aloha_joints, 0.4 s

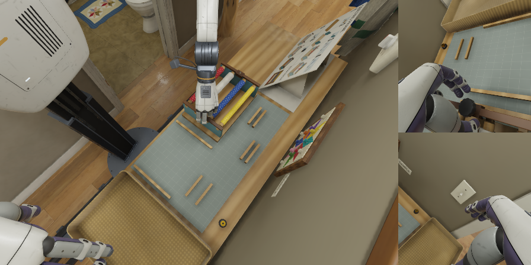R joints 102 63 -66 129 -98 98 -117, 445 -232 519, 0 0 -100, 100 0 0, 96, tips 15 -12 123, 21 106 124, 4 106 125, -13 107 122, -28 104 102. L joints 98 51 -141 112 73 -10 3, 439 180 137, -1 0 -100, -44 90 0, 43, tips 15 -17 125, 23 -76 125, 6 -76 125, -10 -40 66, -21 -39 60. Torso joints 900. Base. Camera 593 -128 802, -18 32 -93, 90 44 -2
[1.707, 0.892, -2.465, 1.962, 1.276, -0.169, 0.054, 0.45, 0.015, -0.017, 0.125, 0.023, -0.076, 0.125, 0.006, -0.076, 0.125, -0.010, -0.040, 0.066, -0.021, -0.039, 0.060, 1.784, 1.097, -1.159, 2.246, -1.708, 1.708, -2.043, 1.00, 0.015, -0.012, 0.123, 0.021, 0.106, 0.124, 0.004, 0.106, 0.125, -0.013, 0.107, 0.122, -0.028, 0.104, 0.102, 0.900, 0.000, 0.000, 0.000]

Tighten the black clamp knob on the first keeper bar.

[1.487, 1.015, -2.172, 2.013, 0.920, -0.379, 0.409, 0.45, 0.015, -0.017, 0.125, 0.023, -0.075, 0.125, 0.006, -0.077, 0.125, -0.010, -0.040, 0.066, -0.021, -0.039, 0.059, 1.782, 1.100, -1.159, 2.245, -1.709, 1.705, -2.046, 1.00, 0.015, -0.012, 0.123, 0.021, 0.106, 0.124, 0.004, 0.106, 0.125, -0.013, 0.107, 0.122, -0.028, 0.104, 0.102, 0.900, 0.000, 0.000, 0.000]
